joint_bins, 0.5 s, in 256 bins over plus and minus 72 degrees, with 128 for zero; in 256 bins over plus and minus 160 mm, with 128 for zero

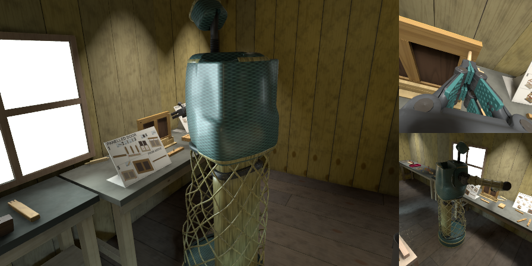R joints 96 49 55 117 -7 42 108, 810 -139 270, 85 35 -40, 38 -93 0, 0. Torso joints 819. Base. Camera -1017 829 738, 79 -53 -29, -57 -82 -4

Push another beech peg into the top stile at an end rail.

128 124 129 123 130 126 128 0 128 128 128 128
